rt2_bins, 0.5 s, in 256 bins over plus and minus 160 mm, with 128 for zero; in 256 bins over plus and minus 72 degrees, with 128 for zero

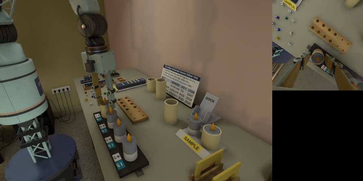R 454 -500 82, 0 0 -100, 47 -88 0, 70. Base. Camera 324 -1138 430, 38 82 -42, 89 -44 -6

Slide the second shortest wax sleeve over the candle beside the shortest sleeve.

0 159 140 177 128 128 128 146 128 128 128
